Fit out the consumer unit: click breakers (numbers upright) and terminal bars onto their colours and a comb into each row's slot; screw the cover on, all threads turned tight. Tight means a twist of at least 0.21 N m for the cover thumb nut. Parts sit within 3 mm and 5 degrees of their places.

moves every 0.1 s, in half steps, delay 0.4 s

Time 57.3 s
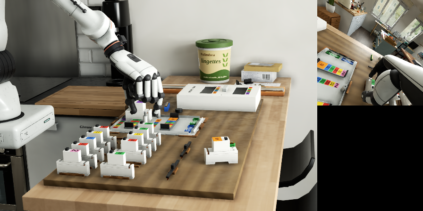C514 R484602649501600500589499455034t521528677i521605678m509562605r486557594l469556584e369484688

R499500482499488499500
hold
hold
hold
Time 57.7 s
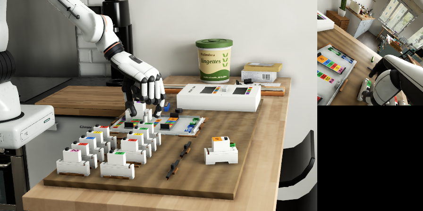C514 R485602643501600499595499469034t521528677i521605678m509562605r486557594l469556584e372484685

R499498501
R499506499501500501500
R497526494
R497540494503498500500
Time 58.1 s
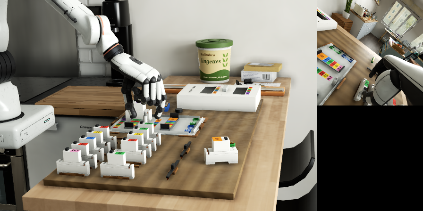C514 R485602640501600499597498474034t521528677i521605678m509562605r486557594l469556584e373485684

R497540497
R497528497500500500500
R497514500
hold
